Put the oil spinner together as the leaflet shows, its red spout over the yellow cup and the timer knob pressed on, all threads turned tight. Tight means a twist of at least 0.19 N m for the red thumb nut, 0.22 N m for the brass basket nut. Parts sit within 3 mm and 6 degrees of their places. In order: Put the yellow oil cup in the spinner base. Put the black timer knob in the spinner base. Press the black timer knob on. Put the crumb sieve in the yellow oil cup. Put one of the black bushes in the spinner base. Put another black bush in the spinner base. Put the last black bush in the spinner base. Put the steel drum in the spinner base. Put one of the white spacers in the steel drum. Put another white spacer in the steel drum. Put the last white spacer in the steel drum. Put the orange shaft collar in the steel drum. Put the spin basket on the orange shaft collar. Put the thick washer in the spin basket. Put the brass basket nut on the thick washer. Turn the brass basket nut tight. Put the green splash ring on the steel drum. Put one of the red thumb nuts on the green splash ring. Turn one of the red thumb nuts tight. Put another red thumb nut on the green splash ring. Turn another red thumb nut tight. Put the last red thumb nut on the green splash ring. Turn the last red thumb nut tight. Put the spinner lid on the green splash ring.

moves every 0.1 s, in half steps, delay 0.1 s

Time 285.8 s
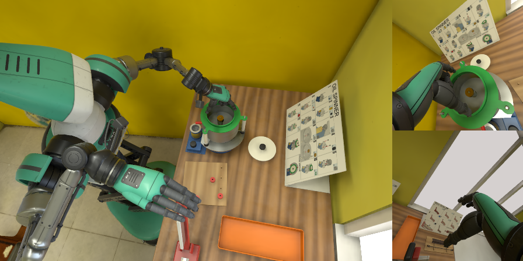C560 R479640289547586481580449467096t515488623i521606624m504606625r487607622l472604602e392651244 L511719400500600498400500494072t515512623i515394623m506456575r490460568l479461562e447707467

Lr500500498
Lr500500499
hold
L498496493t500495501i500512502
L494492482500502500500t500489501i500518502e513496491
L490488460500506500500t500489501i500516501
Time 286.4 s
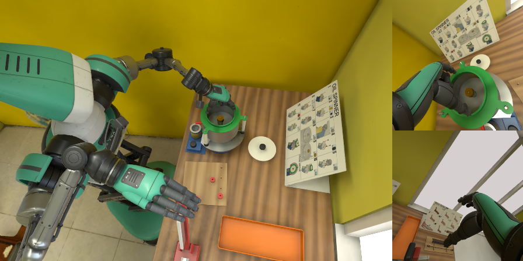C560 R479640289547586481580449467096t515488623i521606624m504606625r487607622l472604602e392651244 L511718399500600498400500494065t515509624i515402625m506456575r490460566l478461560e447707467

L483490436500508500500t500488500i500512500
L479500414500510500500t500488500i500512500
L477514403500512500500t500488500i500512500
L475526403500512500500t500488500i500511500
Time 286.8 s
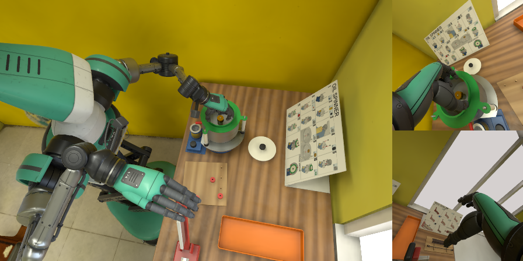C560 R479640289547586481580449467096t515488623i521606624m504606625r487607622l472604602e392651244 L507718386500600498400500500040t515493624i515420625m506456575r490460566l478461560e453708459

L477536405500512500500t500489500i500505500
L478546410500512500500t500490500i500504500
L479554414500512500500t500500499i500504500m500500499l500500499
L479564420500512500500t500496499i500510498m500500498r500500498l501499498
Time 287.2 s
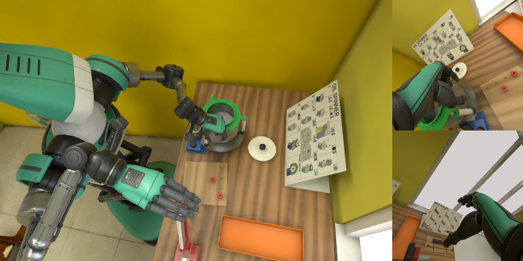C560 R479640289547586481580449467096t515488623i521606624m504606625r487607622l472604602e392651244 L503725367500600499400500508023t515480624i515428625m506457574r490460566l478461560e458713446

L481572427500512500500t500498500i499500500m501500500r500499500l501500500e497524462
L484580434498512500500t500495500i500503500r500499500l501500500e493524471
L485586445498512500500t500500501i500496501m500500501r500500501l500500501
L487594455500512500500t500500501
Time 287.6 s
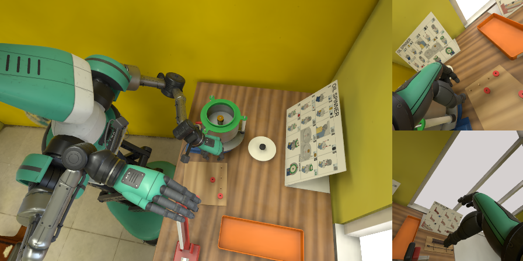C560 R479640288547586481580449467096t515488623i521606624m504606625r487607622l472604602e392651244 L500741352500600499401500516018t515477624i515432625m507457574r490459566l479461559e458718437

L491598465500512500500
L494598474498512500500t500499500
L496596484498510500500
L498580491499508498500e484514504
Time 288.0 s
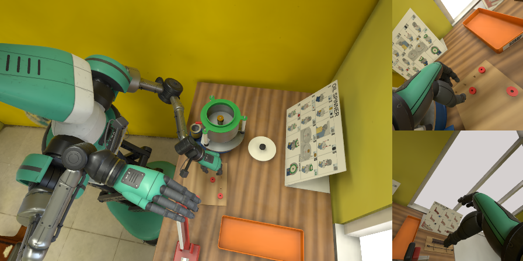C560 R479640288547586481580449467096t515488623i521606624m504606625r487607622l472604602e392651244 L499760345499600500403499525020t515478625i515429626m506457574r490460566l479461560e454724434

L499558498500506498500
L500532500
hold
hold
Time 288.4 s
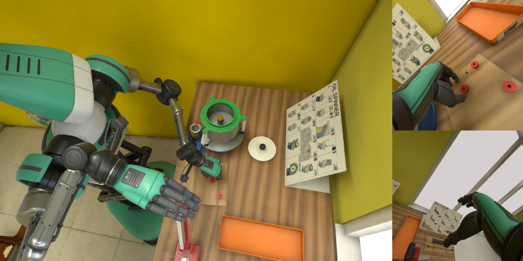C560 R479640289547586481580449467096t515488623i521606624m504606625r487607622l472604602e392651244 L498771344500600500404500528019t515477625i515429626m506457574r490460566l479461560e452727434

hold
L502512500
L502524500498500500500
L500532502
L500528502
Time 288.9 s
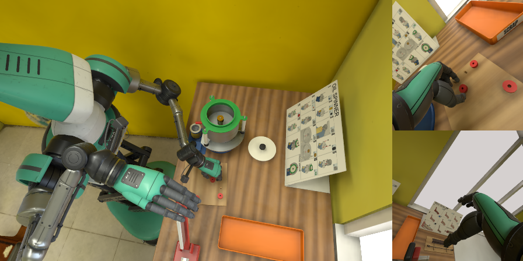C560 R479640289547586481580449467096t515488623i521606624m504606625r487607622l472604602e392651244 L499773344500600500404500528019t515477625i515429626m506457574r490460566l479461560e451728434

L500520502
hold
hold
hold
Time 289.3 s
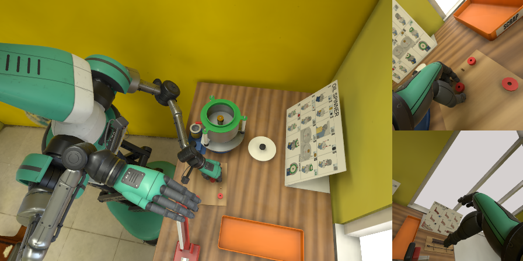C560 R479640289547586481580449467096t515488623i521606624m504606625r487607622l472604602e392651244 L499777344500600499404500528019t515477625i515429626m506457574r490460566l479461560e450729434

L500498500t500494500i500505500
hold
Lt500494500i500506500
Lt500495500i500506500
Lt500495500i500506500
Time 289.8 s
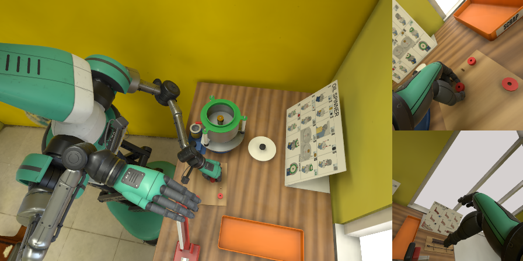C560 R479640289547586481580449467096t515488623i521606624m504606625r487607622l472604602e392651244 L499777344500600499404500528012t515472625i515434626m506457574r490460566l479461560e450729434

Lt500496499i500504499
Lt500491497i501509497m500500498r500500498l500500498
Lt501486495i502514495m500500497r500500497
L500494500t501485495m500500497r500500497l501500497
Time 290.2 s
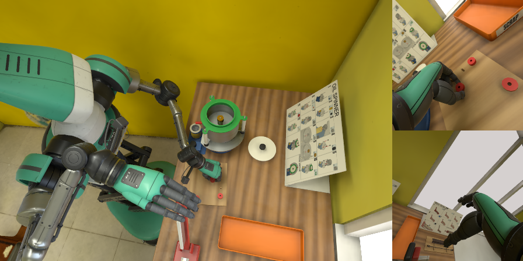C560 R479640289547586481580449467096t515488623i521606624m504606625r487607622l472604602e392651244 L499777344500600499404500528009t515471625i515436626m506457574r490460566l479461559e450729434

L500486500t502484495i502514495m500500497r500500497
L500478500i502514496m500500497r500500497l501499497
L500474500t502485496m500500497r500500497
L500478500
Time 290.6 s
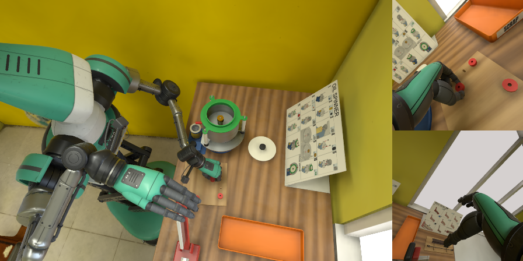C560 R479640289547586481580449467096t515488623i521606624m504606625r487607622l472604602e392651244 L499775344500600499404501528008t515470624i515437625m506456570r490460562l479460556e450728434

Lm500500497r500499497l500500498
hold
hold
L506486501500502502500m500500497r499499498l500499498
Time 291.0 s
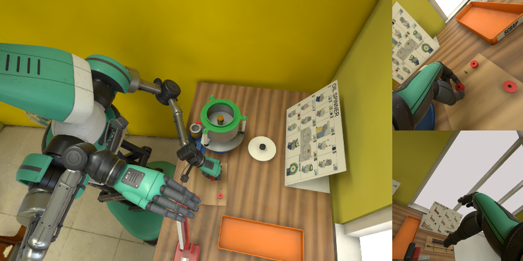C560 R479640289547586481580449467096t515488623i521606624m504606625r487607622l472604602e392651244 L499772344500600499404500528008t515470624i515436626m507456566r490459558l479460553e451728435

L515470504500506500500
L532448510500512500500
L545434518500518500500m500499499r500499499l500499499
L555422528500520500500e530454528
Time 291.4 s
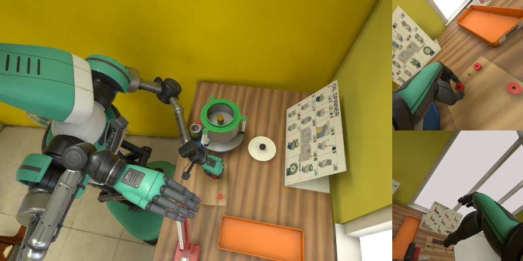C560 R479640289547586481580449467096t515488623i521606624m504606625r487607622l472604602e392651244 L502767345500600499405500532008t515469624i515436626m507456563r490458557l478459552e453725436

L561422536500522500500
L563424543500522500500
L562426549500522502500
L558428554500522502500
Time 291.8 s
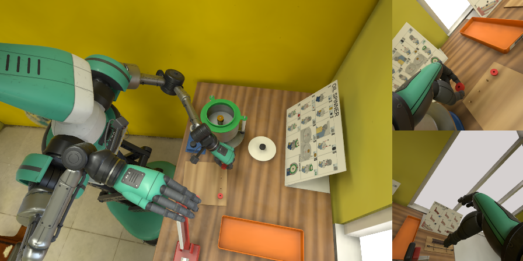C560 R479640289547586481580449467096t515488623i521606624m504606625r487607622l472604602e392651244 L513751352500600499411500546009t515469624i515436626m507455563r490458556l478458551e458716442

L557428558500522500500
L554432563500520500500
L551434567500520500500
L546436572500522500500
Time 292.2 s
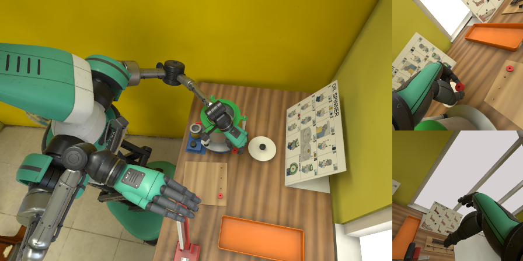C560 R479640289547586481580449467096t515488623i521606624m504606625r487607622l472604602e392651244 L525737364500600499419500559009t515469624i515436626m507455563r490458556l478458551e460708448

L542436577500522500500
L536440584500522500500
L530448586500520500500
L522462584500520500500
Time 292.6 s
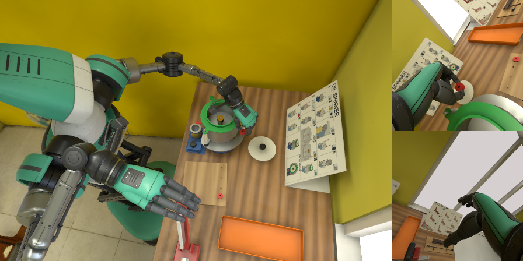C560 R479640289547586481580449467096t515488623i521606624m504606625r487607622l472604602e392651244 L533724379500600499429500571009t515469624i515436626m507455563r490458556l478458551e460701454

L514478574500518500500
L507494553500512500500
L501504529500506500500
L499506512
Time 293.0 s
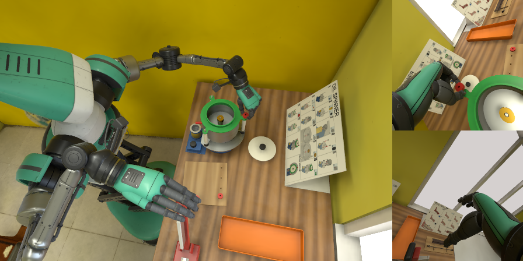C560 R479640289547586481580449467096t515488623i521606624m504606625r487607622l472604602e392651244 L536719394500600499438501579009t515469624i515436626m507455563r490458556l478458551e457698460

hold
L500500500
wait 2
L500502500
L500504500
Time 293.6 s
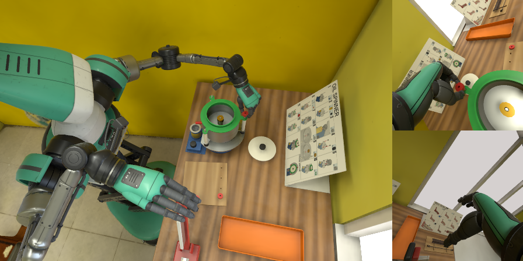C560 R479640289547586481580449467096t515488623i521606624m504606625r487607622l472604602e392651244 L536720395500600499439501579009t515469624i515436626m507455563r490458556l478458551e457699461

L498508500
L498510500
L500512500
L500510500
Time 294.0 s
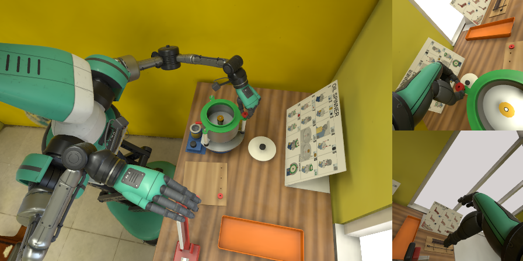C560 R479640289547586481580449467096t515488623i521606624m504606625r487607622l472604602e392651244 L536721395500600499439501579009t515469624i515436626m507455563r490458556l478458551e456699461

L500510500
L500510500
L500510500t503486496i502515495r500499500
L500510500
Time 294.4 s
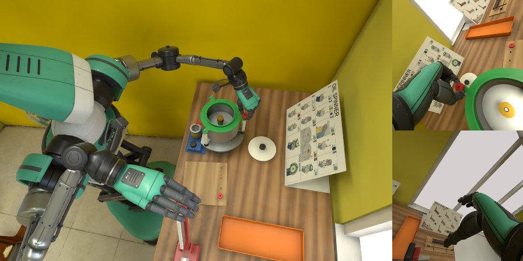C560 R479640289547586481580449467096t515488623i521606624m504606625r487607622l472604602e392651244 L536723395500600499439501579009t515469624i515436626m507455563r490458556l478458551e456700461

hold
L498504500
hold
hold
L498500500500516502500
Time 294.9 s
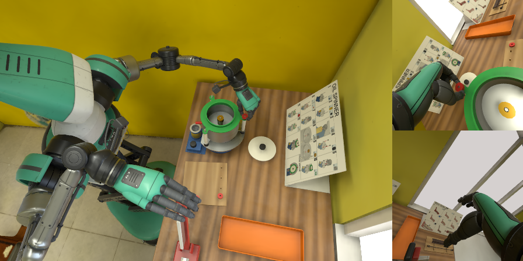C560 R479640289547586481580449467096t515488623i521606624m504606625r487607622l472604602e392651244 L536725395500600499439501579009t515470624i515437625m507455563r490457556l478458551e456700461

L498500500500532500500
L498500500500540500500
L498500500500540500500
L498500500500540500500
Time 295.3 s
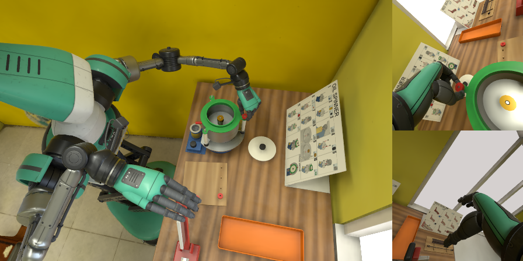C560 R479640289547586481580449467096t515488623i521606624m504606625r487607622l472604602e392651244 L536725395500600499453501588009t515470624i515436625m507455563r490457556l478458551e457700459

L498500500500538500500
L498500500500526500500
hold
hold
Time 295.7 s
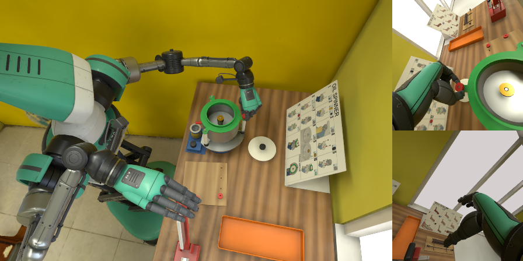C560 R479640289547586481580449467096t515488623i521606624m504606625r487607622l472604602e392651244 L536725395500600498476502597009t515470624i515437625m507455563r490457556l478458551e460700455

hold
Lt501493498i501508498
Lt501500500i500501500
Lt500501500i500499500
Lt500501500i500498500
Lt500501500i500498500
Lt500502500i500498500
Lt500503500i500498500
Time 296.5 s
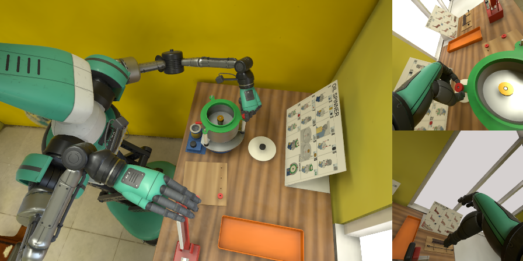C560 R479640289547586481580449467096t515488623i521606624m504606625r487607622l472604602e392651244 L536725395500600499477501597013t515472624i515434626m507455563r490457556l478458551e460700454

Lm500501503r500501502l500501501
Lm500501506r500500504l501503503
Lm500500506r500501504l500501504
L510498502502500500500m500502505r500503504l500501503
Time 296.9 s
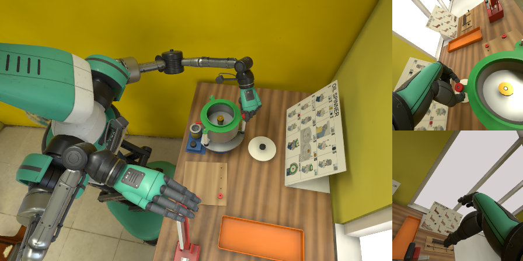C560 R479640289547586481580449467096t515488623i521606624m504606625r487607622l472604602e392651244 L536725395500600499477501597016t515475624i515432626m507456567r490457559l478460553e460700454

L527498507m500502504r500503504l500499504
L529498516m500501503r500501505l501501504
L514500526l501501504e501488504
L488500522m500499502r500500502
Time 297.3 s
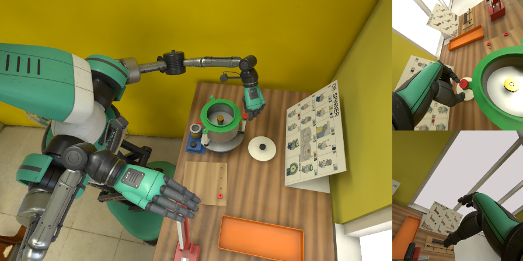C560 R479640288547586481580449467096t515488623i521606624m504606625r487607622l472604602e392651244 L540724397500600499477501597015t515475624i515432626m507458572r490460564l479460558e463698452

L468500504r500500501
L454500492
L445500496m499499501
L458500487502502500500i502508499
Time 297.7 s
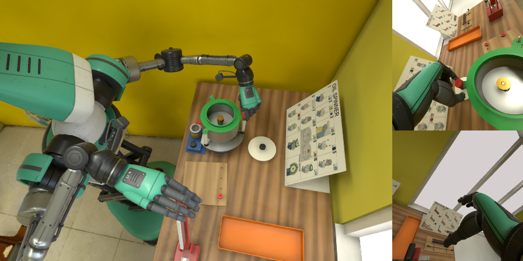C560 R479640289547586481580449467096t515488623i521606624m504606625r487607622l472604602e392651244 L534725398500600499476501597019t515475624i514424626m507457573r490460566l479461560e459699457

L488500460i502510498
L517500451
L537500476i499500500
L545500501i499498501
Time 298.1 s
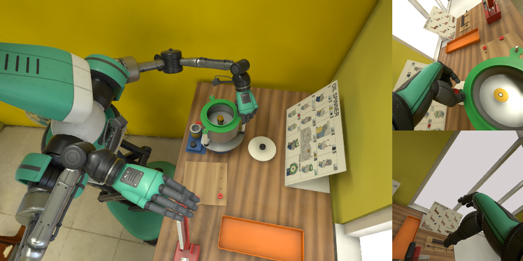C560 R478640289547586481579449467096t515488623i521606624m504606625r487607622l472604602e392651244 L533724392500600500477500597015t515475624i516434625m506457574r490460566l479461560e459700455

L551498503t498499500
L538500514t494495499
L512500540t494492499
L483500549t497493499
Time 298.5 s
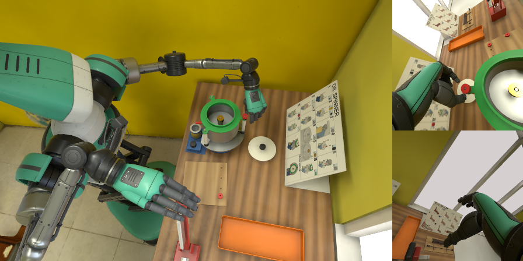C560 R478640289547586481580449467096t515488623i521606624m504606625r487607622l472604602e392651244 L541724394500600500477500597018t515477625i515431626m506457574r490460566l479461560e464697449

L463500524t500499500
L452500500
L447500497t502502500i501504499
L460500488t501501500i502509499e483502525
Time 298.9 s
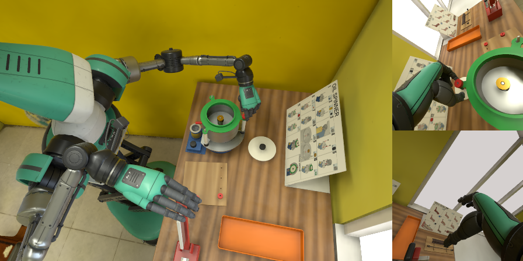C560 R479640288547586481580449467096t515488623i521606624m504606625r487607622l472604602e392651244 L534725398501600500477500597019t514474624i514424626m506457574r490460566l479461560e459699456

L488500458i502510498e507500489
L517500451i500504499
L537500476i499500500
L547500502i499498501
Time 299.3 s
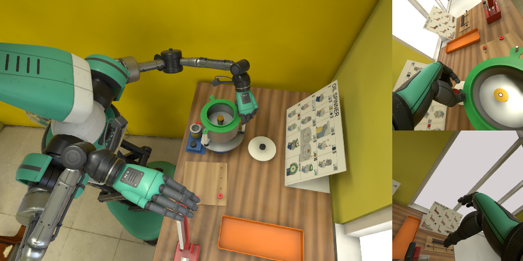C560 R478640289547586481580449467096t515488623i521606624m504606625r487607622l472604602e392651244 L533725392500600500477500597015t515475624i516434625m506457574r490460566l479461560e460700456

L551498503
L538500514t493495499
L512502542t494492499
L483502549t497494499
